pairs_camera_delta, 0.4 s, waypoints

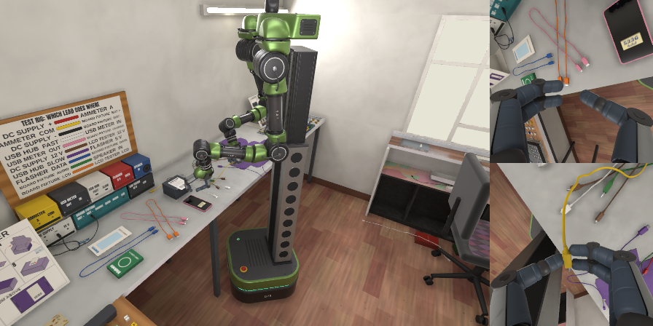R -68 5 1577, -1 84 54, -55 -46 69, 6, tips 0 -17 128, 12 6 130, -12 6 130. L -251 135 1276, -51 79 34, 75 22 62, 22, tips 0 20 129, 12 -19 131, -12 -19 130. Base. Camera 1757, 2 -86 -50

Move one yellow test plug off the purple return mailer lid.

R: position x=+74 y=+115 z=+119 rotation rx=-0.3 ry=+0.3 rz=+0.6 grip=-6 thumb thumb_x=+0 thumb_y=+5 thumb_z=-2 index index_x=+0 index_y=-6 index_z=-3 middle middle_x=+0 middle_y=-6 middle_z=-4 | L: position x=+0 y=+0 z=+0 grip=-1 thumb thumb_x=+0 thumb_y=+0 thumb_z=+0 index index_x=+0 index_y=+0 index_z=+0 middle middle_x=+0 middle_y=+0 middle_z=+0 | base forward=+0 left=+0 turn_left=+0.0
